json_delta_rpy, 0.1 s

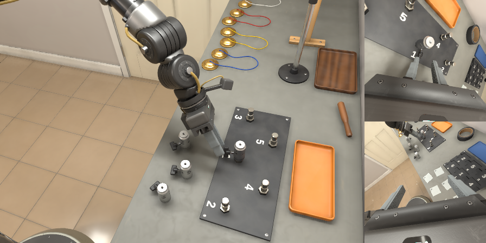R 516 8 260, 1 77 -64, 97 -17 -19, 110. L 551 533 66, 55 -16 -82, 37 -83 41, 32. Camera 718 160 658, -37 52 -77, 87 49 -9

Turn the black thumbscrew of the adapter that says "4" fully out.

{"right": {"position": {"x": 0.0, "y": 0.1, "z": 0.0}}, "left": {"position": {"x": 3.2, "y": -1.2, "z": -0.3}, "rotation": {"roll": 3.7, "pitch": 1.7, "yaw": 0.1}}}
